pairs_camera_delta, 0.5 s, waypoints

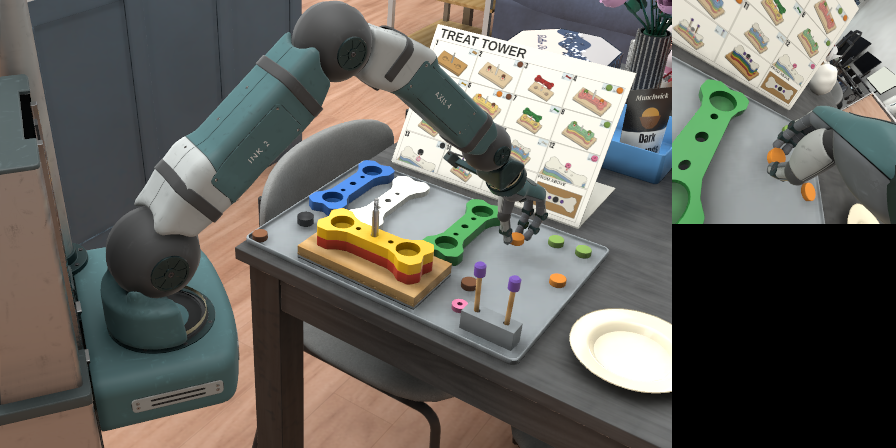R 315 17 1437, -2 84 54, 85 -27 45, 21, tips 15 28 124, 25 63 126, 7 66 126. Base. Camera 834, 2 -84 -54

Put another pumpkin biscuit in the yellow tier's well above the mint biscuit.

position x=-184 y=-51 z=-10 rotation rx=+0.0 ry=-10.8 rz=-6.8 grip=-15 thumb thumb_x=+1 thumb_y=+6 thumb_z=-1 index index_x=-1 index_y=-3 index_z=-1 middle middle_x=+0 middle_y=-3 middle_z=-1 | base forward=+0 left=+0 turn_left=+0.0
